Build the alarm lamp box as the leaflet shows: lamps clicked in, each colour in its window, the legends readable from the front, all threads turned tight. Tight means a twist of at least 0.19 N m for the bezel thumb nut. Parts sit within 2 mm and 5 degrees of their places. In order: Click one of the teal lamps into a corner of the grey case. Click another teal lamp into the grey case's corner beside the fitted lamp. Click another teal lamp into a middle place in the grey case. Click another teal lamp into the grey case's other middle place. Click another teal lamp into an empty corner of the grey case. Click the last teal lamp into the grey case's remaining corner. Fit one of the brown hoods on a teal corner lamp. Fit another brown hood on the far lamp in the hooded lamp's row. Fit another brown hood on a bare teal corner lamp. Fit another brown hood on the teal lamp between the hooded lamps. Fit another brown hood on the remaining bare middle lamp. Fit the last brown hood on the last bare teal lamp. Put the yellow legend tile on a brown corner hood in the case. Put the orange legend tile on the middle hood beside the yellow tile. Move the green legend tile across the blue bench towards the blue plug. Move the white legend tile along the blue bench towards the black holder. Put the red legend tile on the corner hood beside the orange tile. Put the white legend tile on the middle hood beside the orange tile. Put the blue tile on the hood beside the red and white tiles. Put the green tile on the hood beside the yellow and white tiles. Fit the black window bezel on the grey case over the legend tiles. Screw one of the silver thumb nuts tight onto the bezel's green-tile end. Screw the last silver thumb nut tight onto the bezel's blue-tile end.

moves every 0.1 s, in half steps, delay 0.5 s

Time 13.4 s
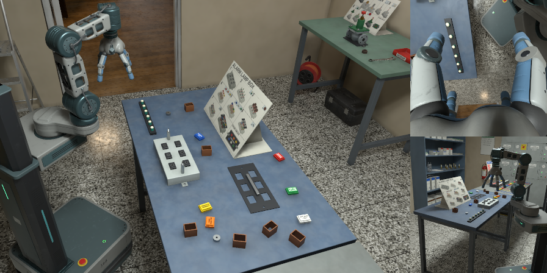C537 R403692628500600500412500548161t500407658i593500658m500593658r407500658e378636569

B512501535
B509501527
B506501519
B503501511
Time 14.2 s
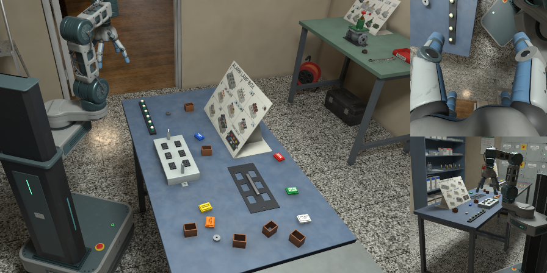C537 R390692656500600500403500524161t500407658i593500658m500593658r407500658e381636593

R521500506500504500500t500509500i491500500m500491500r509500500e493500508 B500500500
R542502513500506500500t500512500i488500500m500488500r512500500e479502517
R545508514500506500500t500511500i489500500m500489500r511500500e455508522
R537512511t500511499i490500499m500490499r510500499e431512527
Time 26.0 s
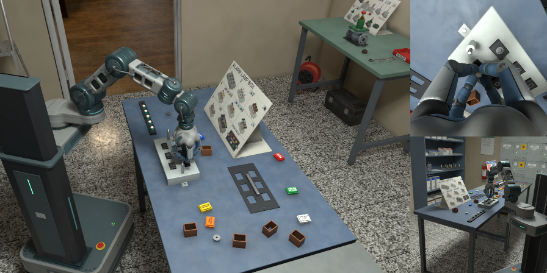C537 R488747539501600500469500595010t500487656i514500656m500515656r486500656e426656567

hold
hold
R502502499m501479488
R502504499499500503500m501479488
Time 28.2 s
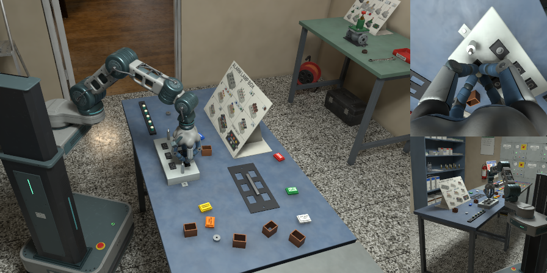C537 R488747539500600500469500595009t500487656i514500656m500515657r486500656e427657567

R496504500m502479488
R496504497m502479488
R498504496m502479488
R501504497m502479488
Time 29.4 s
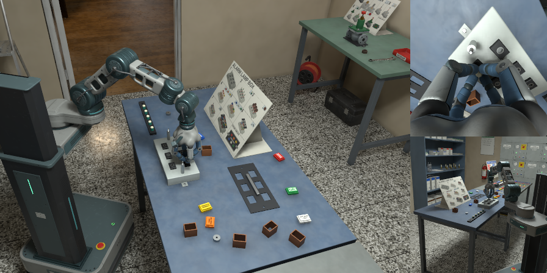C537 R489747539500600500468500595009t500487656i514500656m500515657r486500656e427657567

R500512500m502479488
R500514500m502479488
Rt501512494m502479488
Rm502479488
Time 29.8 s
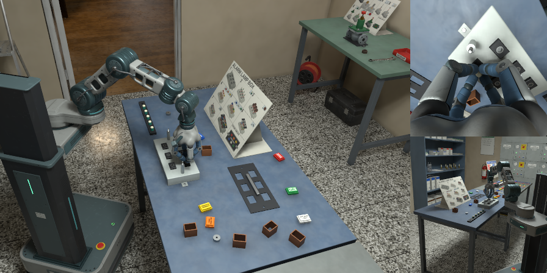C537 R489747539500600500469500595009t500487656i514500656m500515657r486500656e427657567

Rm502479488
Rm502479488
R499512503m502479488
R499504503m502479488
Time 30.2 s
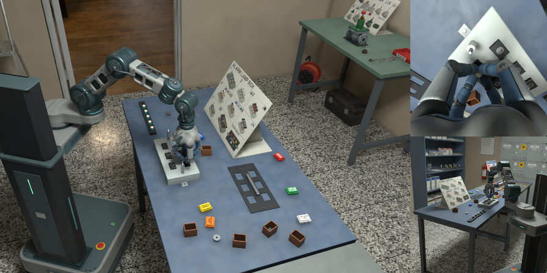C537 R488747539500600500469500595009t500487656i514500656m500515657r486500656e427657567

R501496502m502479488
R501492502i484500491m502479488
R500490500t501510495i487500493m502481490r516500491
Rt500508497i490500495m502484492r513500494
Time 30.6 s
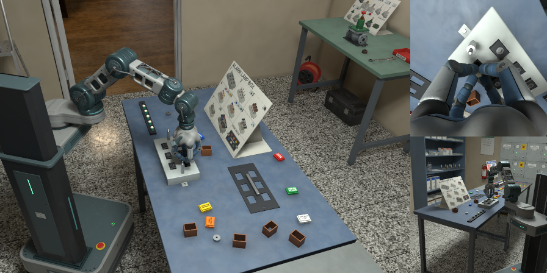C537 R488747539500600500469500595009t500487656i514500656m500515657r486500656e427657567

R500498500t500508496m502484491
Rm502484491r513500493
Rm502484492
Rm502484492
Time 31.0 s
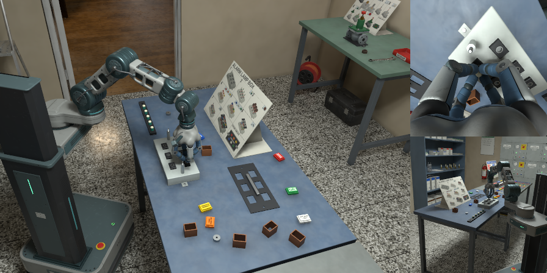C537 R488745539500600500468500595010t500487657i514500656m500516657r485500656e427657568

Rm502484492
R499504503m502484491
R499506503m502484491
R499508503m502484491
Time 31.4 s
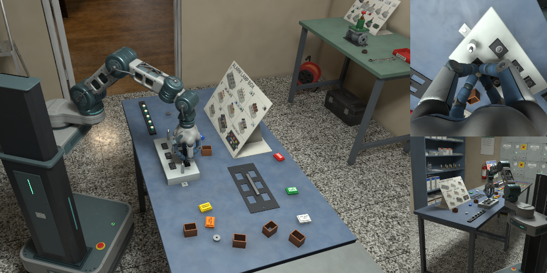C537 R489745539500600500468500595010t500487657i514500657m500516657r485500657e427656568

R500508500m502484491
R500508500m502484491
R500510500t501509495i488500494m502483490r514500492
R500514500t501510495i486500493m502481489r516500491
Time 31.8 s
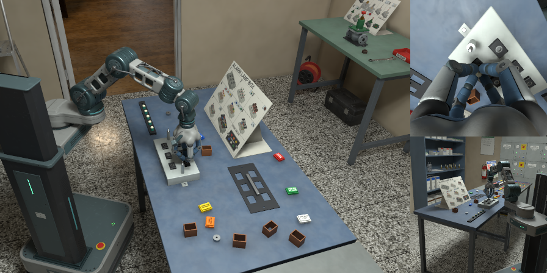C537 R488746540500600500468500595010t500487657i514500657m500516657r485500657e427657568

R500514500t501512494i484500491m502479488r518500490
Rm502479487r519500489
Ri483500491m502479488
Rm502479488
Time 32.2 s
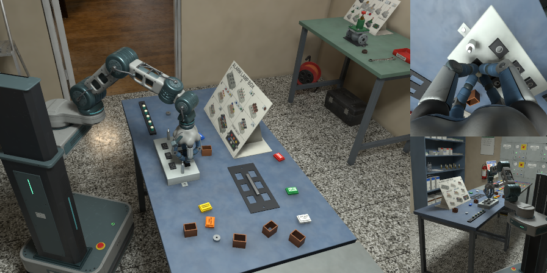C537 R488747540500600500469500595010t500487657i514500657m500516657r485500657e427657568

Rt501512493m502479488
Rm502479488
R501508502m502479488
R501504502t501512494m502479488
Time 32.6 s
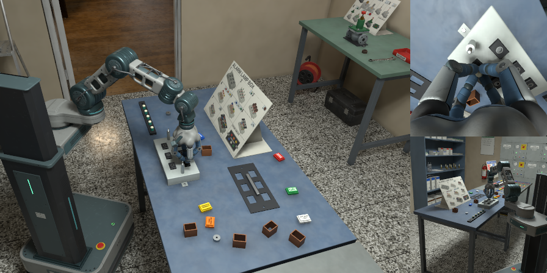C537 R488747540500600500469500595009t500487657i514500656m500515656r486500656e427657568

R499504503t501512494m502479488
R497504504t501512494m502479488
R496504502m502479488
R497504499i484500491m502479488
Rm502479488
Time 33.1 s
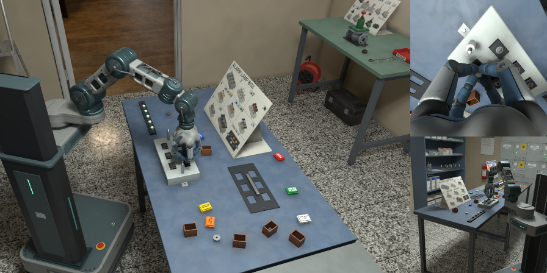C537 R488747540500600500469500595009t500487656i514500656m500515656r486500656e427657568

R498504496m502479488
R501504497m502479488
R504504498m502479488
R503504501m502479488
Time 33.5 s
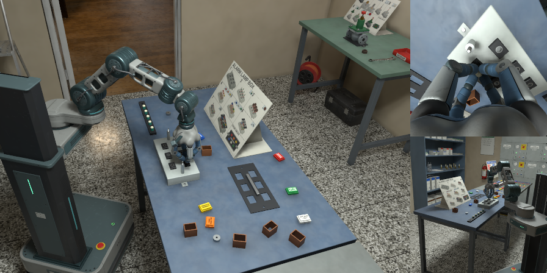C537 R488747540500600500468500595009t500487657i514500657m500515656r486500656e427656568

R504504503m502479488
R503504505m502479488
R501504506m502479488
R498504505m502479488
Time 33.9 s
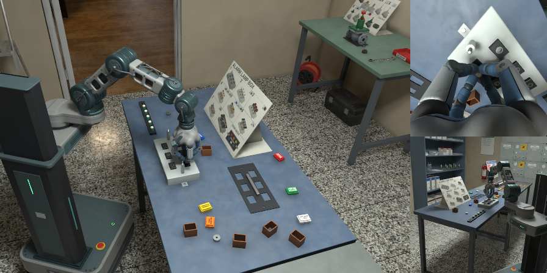C537 R488747539500600500468500595009t500487657i514500657m500515656r486500656e427657567

R496504502m502479488
Rm503479488
R499506498m503479488
R499510498m503479488
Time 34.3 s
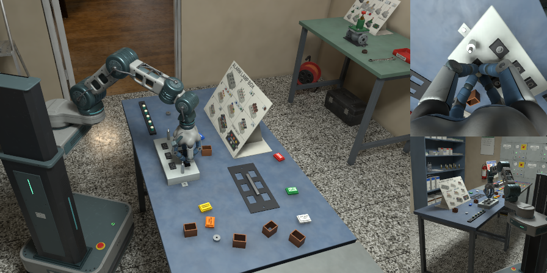C537 R489747540500600500469500595009t500487657i514500656m500515656r486500656e427657568

R500514500m503479488
Rm503479488
Rm503479488
Rm503479488
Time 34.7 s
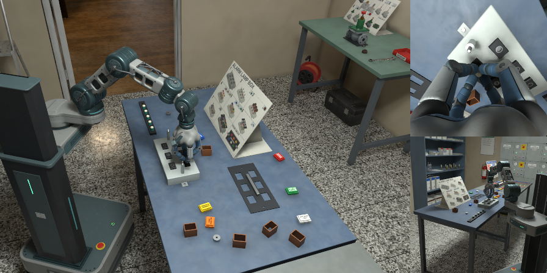C537 R488747540500600500469500595009t500487657i514500656m500515656r486500656e427657568

Rm503479488
Rm503479488
R501510502m503479488
R501500502m503479488
R501494502m503479488
R500492500m503479488
R498492501t501508496i489500494m502485492r512500494
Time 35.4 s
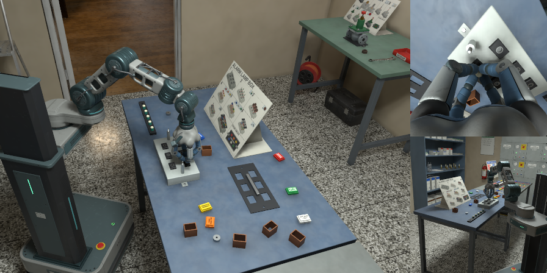C537 R488747540500600500469500595009t500487657i514500656m500515656r486500656e427657568

Rm502485492
R500498500m502485492
Rt501509496m502484492
Rt501509496m502484492
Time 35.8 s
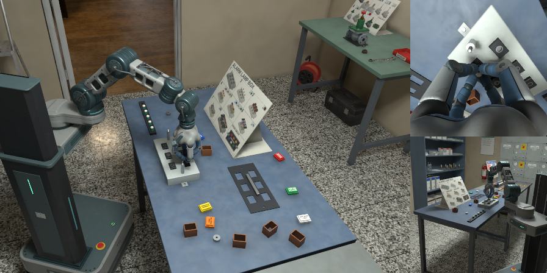C537 R489746540500600500468500595009t500487657i514500656m500515656r486500656e427657568

Rm502484491
R496500497m502484491
R496502495t501509495m502484491
R496502497t501509495m502484491
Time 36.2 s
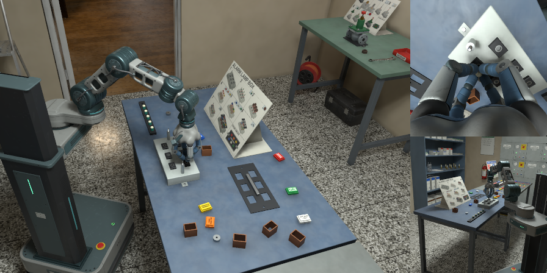C537 R488745540500600500468500595010t500487657i514500657m500516657r485500657e426656568

R498504501t501509495m502484491
R500506500m502484491
R500508500m502484491
R500508500m502484491
R500508500m502484491
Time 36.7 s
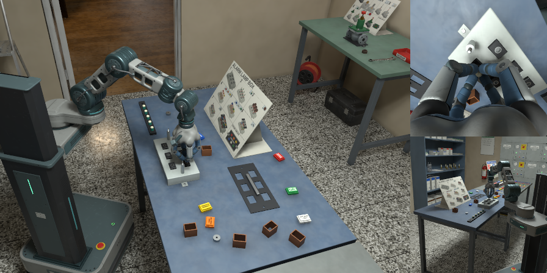C537 R488745539500600500468500595010t500487657i514500657m500516657r485500657e426656568

R498512501t501510495i487500493m503482490r515500492
R498514501t501511494i485500492m503481489r517500490
Rt501513493i484500491m503479488r519500489
Rt501513493m503479488
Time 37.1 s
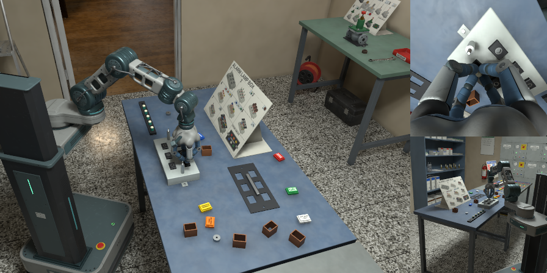C537 R488747539500600500468500595010t500487657i514500656m500516657r485500657e426656567

Rt501513493m503479488
Rt501513493m503479488
Rt501512493m503479488
R498506501t501512493m503479487
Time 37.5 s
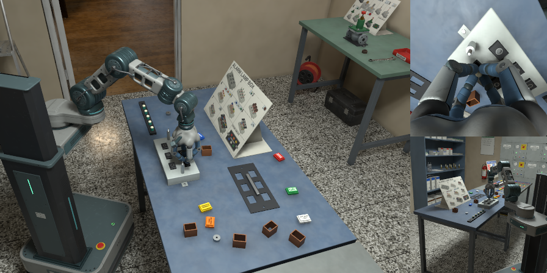C537 R488747539500600500469500595009t500487657i514500656m500515656r485500656e427657567

R498512501t501512493m503479487
R498516501m503479487
R498520501t501512494m503479488
R498522501t501512494m503479488
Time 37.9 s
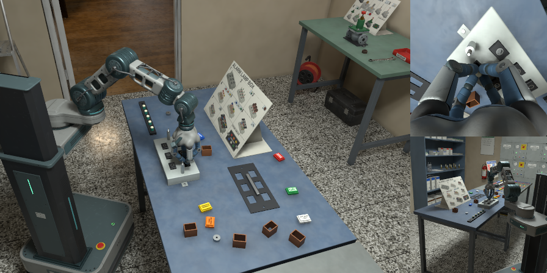C537 R488748539500600500468500595009t500487657i514500656m500515657r485500656e427657567

Rt500513494i482500490m500480489
R496516500
R496508500
R496500502
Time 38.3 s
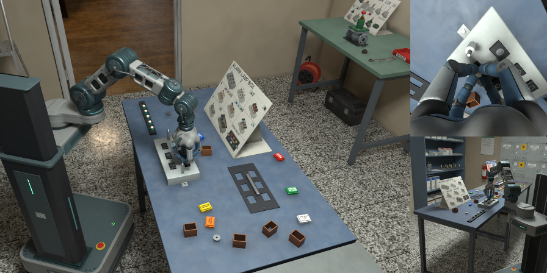C537 R488748539501600500468500595009t500487656i514500656m500515656r485500656e427657567

R496496502
R496494500
hold
hold
R496494500t500507497i491500495m500490495r510500495
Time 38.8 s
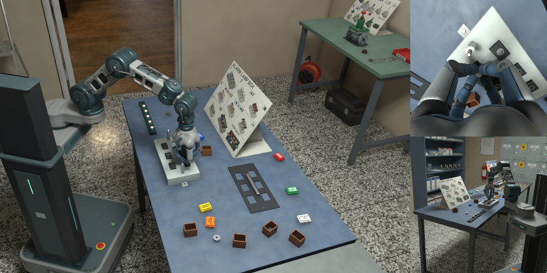C537 R488748539500600500468500595009t500487657i514500656m500516657r485500656e427657567

R497492499t500500499i501500500m500501500r501500500
Rt500498500i502500500m500502500r498500500
R496490500t500496500i504500500m500504500r496500500
R496476502t500488500i511500500m500510500r490500499
R495460509500502500500t500477500i523500501m500522500r475500499
R482446536500510500500t500475500i527500501m500526500r473500500
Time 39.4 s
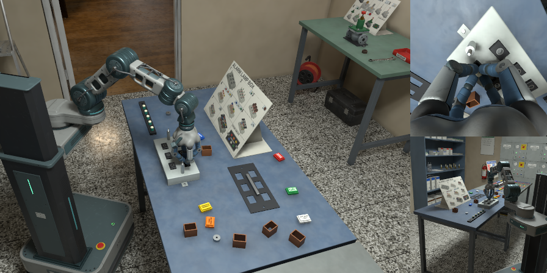C537 R488748539500600500468500595010t500487657i514500656m500516657r485500657e427657567

R463442562500518500500t500480500r480500500
R453446581500522500500i512500500m500511500
R449452587500524500500r497500500
R448464590501524502500
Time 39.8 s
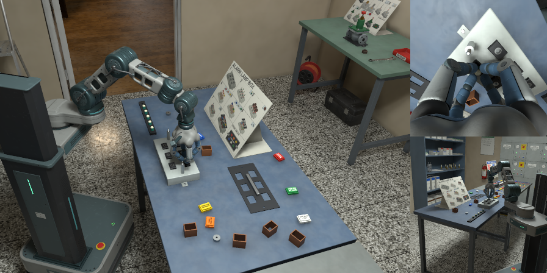C537 R488744539500600500469500595025t500479657i521500656m500522657r478500657e425655568

R445474593501524502500
R444488596501524502500
R444500596501522502500
R446514595501522502500
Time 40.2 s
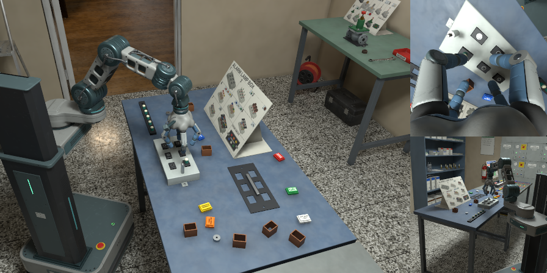C537 R480733553501600500481500598071t500455657i544500657m500545657r455500657e414644580

R447526592501524502500
R448536590501524502500
R448546585501522502500
R452556579501522502500
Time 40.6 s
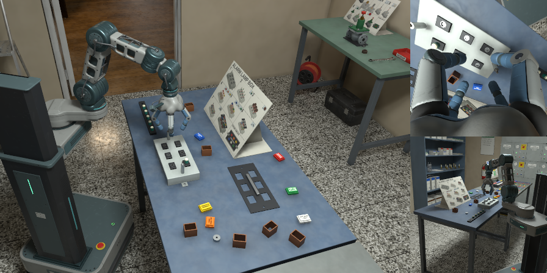C537 R468728572501600500499500600072t500455657i545500657m500545657r455500657e401638594

R458562574501522502500
R465558561501522502500
R474548544500522500500
R483534528500524500500
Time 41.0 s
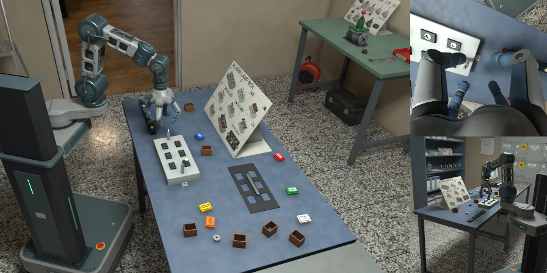C537 R457734591501600500516500599072t500455657i545500657m500545657r455500657e392637604

R489522519500522500500
hold
R498502501500504500500
hold
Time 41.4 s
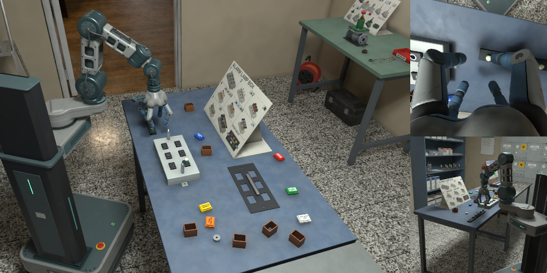C537 R448747605500600500532500595072t500455657i545500657m500545657r455500657e392637610

hold
hold
R492512497t500511500i488500500m500488500r511500500
R486522494503500501500
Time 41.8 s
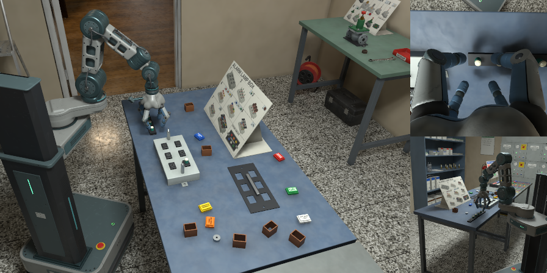C537 R447751608500600499543500590072t500455657i545500657m500545657r455500657e393637612

R487528495t500511500i488500500m500488500r511500500
R494528496t500511500i488500500m500488500r511500500
R497520499t500511500i488500500m500488500r511500500
R498512501t500511500i488500500m500488500r511500500
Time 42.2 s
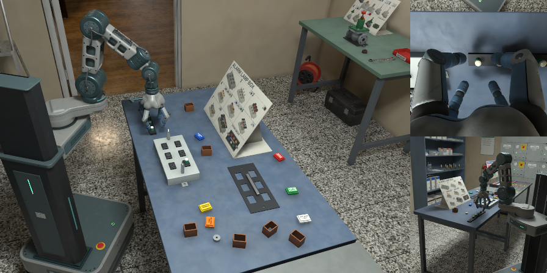C537 R446752608500600500544500590068t500457657i544500657m500544657r456500657e393637611

Rt500512500i488500500m500488500r512500500
Rt500512500i488500500m500488500r512500500
Rt500505500i495500500m500495500r511500500
Rt500505500i495500500m500495500r505500500
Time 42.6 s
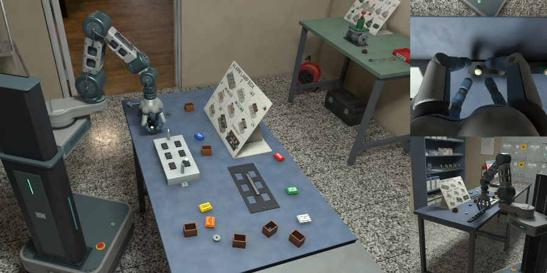C537 R444757607499600501544500590037t500472657i528500658m500528658r470500657e397638610

R500498500t500502499i497500499m500497499r501500499
R500496500t500507497i489500495m500489495r508500495
R500488500t500512494i482500490m500482490r517500491
R500480496500502500500t500510494i484500491m500484491r515500492
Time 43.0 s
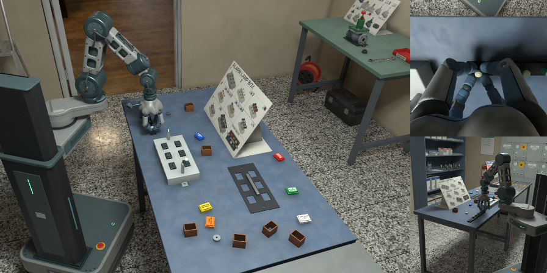C537 R444758607500600501544500590013t500484658i516500658m500517658r483500658e397638610

R497470470500508500500i485500492
R494462441500518500500t500509495
R495458416500522500500
R498460405500524500500t500511494i484500490m500483490r516500491
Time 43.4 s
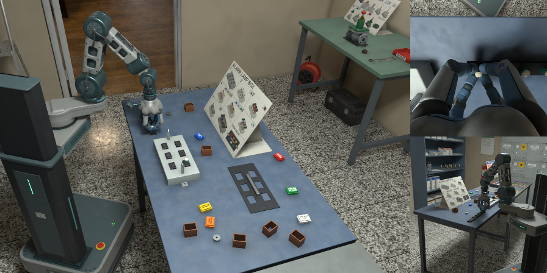C537 R444757607500600501544500590011t500485657i514500658m500515658r484500657e396638611

R507466399500524500500t500512494i482500489m500481489r518500490
R513472398501524502500t500513493i480500488m500479488r520500489
R521478396499524503500t500511495i483500491m500482490r516500491
R530482397498524501500t500509496i486500493m500485492r513500493
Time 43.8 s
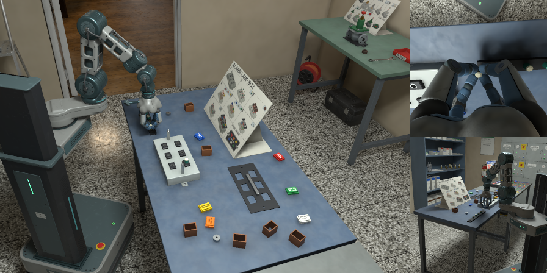C537 R443749597500600501553499585011t500486657i514500657m500515658r485500657e390636607

R536488400500524500500
R544494403500524500500i486500492
R553502408497524499500
R559506411497524499500t500510495i484500491m500484491r514500492
